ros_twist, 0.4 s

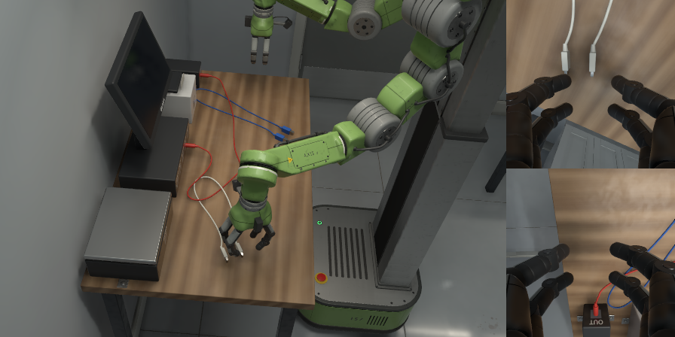R 435 -259 126, 0 0 -100, 0 100 0, 42, tips 19 -29 147, 18 29 147, -18 29 147, -18 -29 147. L 427 434 71, 6 3 -100, -89 -45 -7, 42, tips 18 29 146, 18 -29 146, -18 -28 146, -18 29 146. Base. Camera 419 1145 1086, 0 -69 -73, -100 -7 6

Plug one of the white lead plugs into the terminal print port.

right_twist: {linear: {x: 0.000, y: -0.001, z: -0.001}, angular: {x: 0.00, y: 0.00, z: 0.00}}
right_gripper: {position: 0.042}
right_thumb: {thumb_x: 0.000, thumb_y: 0.000, thumb_z: 0.000}
right_index: {index_x: 0.000, index_y: 0.000, index_z: 0.000}
right_middle: {middle_x: 0.000, middle_y: 0.000, middle_z: 0.000}
right_ring: {ring_x: 0.000, ring_y: 0.000, ring_z: 0.000}
left_twist: {linear: {x: 0.002, y: 0.001, z: -0.012}, angular: {x: 0.00, y: 0.00, z: 0.00}}
left_gripper: {position: 0.036}
left_thumb: {thumb_x: 0.000, thumb_y: -0.010, thumb_z: 0.000}
left_index: {index_x: 0.000, index_y: 0.013, index_z: 0.000}
left_middle: {middle_x: 0.000, middle_y: 0.013, middle_z: 0.000}
left_ring: {ring_x: 0.000, ring_y: -0.013, ring_z: 0.000}
cmd_vel: {linear: {x: 0.000, y: 0.000}, angular: {z: 0.000}}
